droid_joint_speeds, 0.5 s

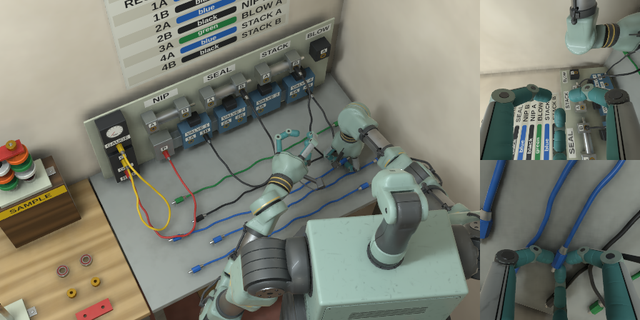R joints 47 -1 -38 42 57 -99 30, 577 -89 -1, 0 0 -100, 90 44 0, 16, tips 0 -18 132, 14 9 132, -12 7 132. L joints 1 18 -23 131 20 -39 43, 490 64 305, 87 -50 -1, -22 -37 -90, 29, tips 0 23 133, 20 -11 132, -19 -11 133. Torso joints 509. Base. Camera -430 302 1761, 51 -4 -86, -8 -100 -1

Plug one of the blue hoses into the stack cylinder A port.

[-0.01, 0.01, 0.01, 0.05, 0.01, -0.04, 0.02, 1.00, 0.000, 0.011, -0.006, -0.015, -0.008, -0.012, 0.014, -0.008, -0.012, 0.00, 0.00, 0.00, 0.00, 0.00, 0.00, 0.00, 0.79, 0.000, 0.000, 0.000, 0.000, 0.000, 0.000, 0.000, 0.000, 0.000, 0.000, 0.000, 0.000, 0.000]
